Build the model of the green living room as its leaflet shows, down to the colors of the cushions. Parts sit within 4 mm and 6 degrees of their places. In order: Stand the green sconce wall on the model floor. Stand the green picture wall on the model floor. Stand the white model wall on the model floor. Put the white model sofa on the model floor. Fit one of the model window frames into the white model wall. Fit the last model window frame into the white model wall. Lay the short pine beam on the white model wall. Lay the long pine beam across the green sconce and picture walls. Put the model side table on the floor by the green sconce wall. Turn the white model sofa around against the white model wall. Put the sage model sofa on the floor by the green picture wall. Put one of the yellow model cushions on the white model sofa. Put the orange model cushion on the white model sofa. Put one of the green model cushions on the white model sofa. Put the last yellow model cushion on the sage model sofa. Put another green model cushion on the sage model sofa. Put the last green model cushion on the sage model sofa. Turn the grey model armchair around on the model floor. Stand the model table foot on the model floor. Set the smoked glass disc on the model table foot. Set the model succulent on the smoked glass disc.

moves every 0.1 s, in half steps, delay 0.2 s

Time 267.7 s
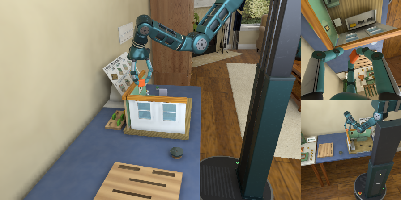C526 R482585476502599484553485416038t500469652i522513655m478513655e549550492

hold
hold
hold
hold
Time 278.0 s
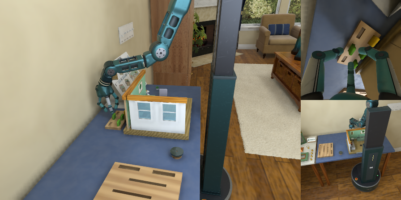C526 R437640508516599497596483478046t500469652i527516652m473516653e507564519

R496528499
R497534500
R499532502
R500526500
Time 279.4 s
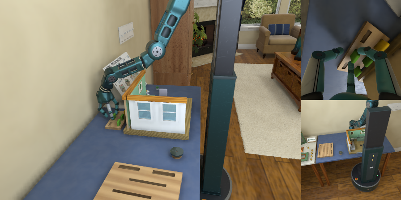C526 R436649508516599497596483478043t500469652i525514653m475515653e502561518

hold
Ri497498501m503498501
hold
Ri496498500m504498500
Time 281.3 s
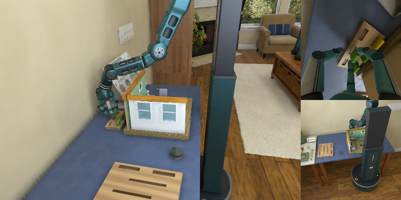C526 R436644508516599497596483478040t500469652i524514656m477513655e505563518

R495428503494530508500
R492408504494538508500
R489386504491546511500
R488372506490552513500
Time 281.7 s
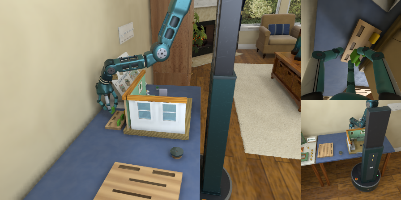C526 R435632508510599491592487462040t500469652i524514656m477513655e510565519

R489366507490556513500
R489366507489554514500
R491380505490548513500
R492400504490540510500
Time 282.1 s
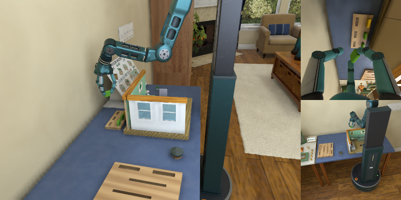C526 R432604510494598482571491430040t500469652i524514656m477513655e510565519

R493424502492530507500
R496448502496522505500
R497474500
R497492500500502500500
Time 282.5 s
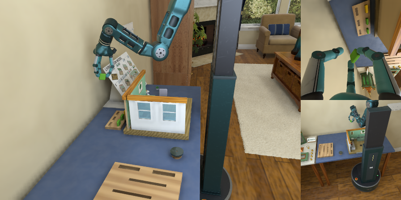C526 R431585510482596479551491415040t500469652i524514656m477513655e506563518

hold
R500500500
hold
B494500500
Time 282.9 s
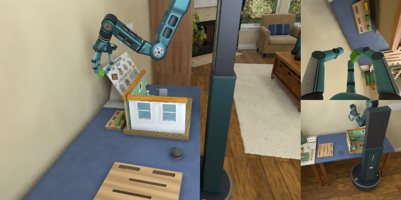C526 R430582510480596479547491412040t500469652i524514656m477513655e504562518

B483500500
B472500501
B461500502
B452500503
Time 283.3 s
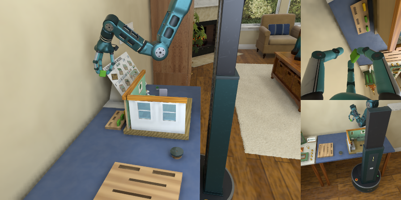C526 R436583509480596479547491412040t500469652i524514656m477513655e511562516

B445500503
B440500503
B436500503
B436500503
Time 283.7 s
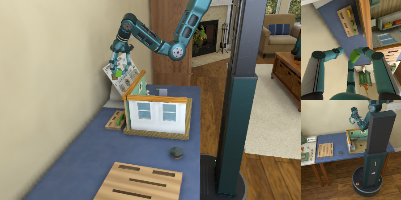C526 R457582504480596479548491413040t500469652i524514656m477513655e527562512

B437500503
B440500503
B446500503
B454500502
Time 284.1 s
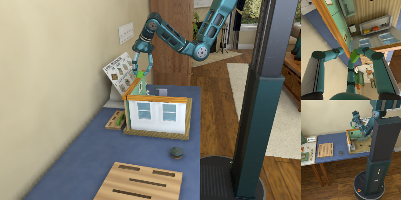C526 R484582497480596479549491413040t500469652i524514656m477513655e555562506

B464500502
B475500501
B486500500
hold
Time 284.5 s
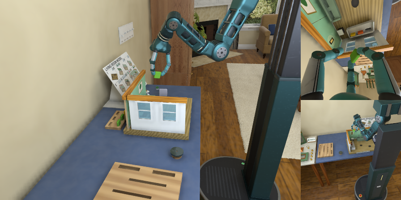C526 R504582492480596479549491413040t500469652i524514656m477513655e575562501

hold
hold
hold
hold
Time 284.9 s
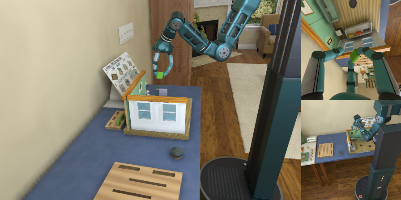C526 R505582492480596479549491413040t500469652i524514656m477513655e579562500

hold
hold
hold
hold
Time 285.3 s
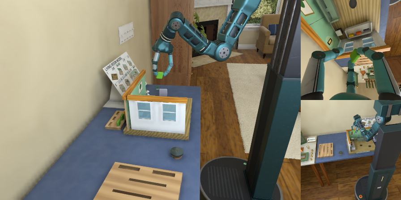C526 R505582492480596479549491413040t500469652i524514656m477513655e578562501

R505516497498506499500
R515534491498514496500
R522554484495524493500
R528570481493530492500
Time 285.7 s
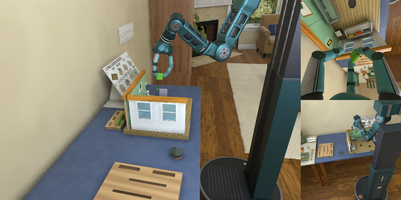C526 R506586491481596479545490411040t500469652i524514656m477513655e580563500

R534588476495536491500
R538600471493542489500
R541606471493546489500
R539604472493544489500
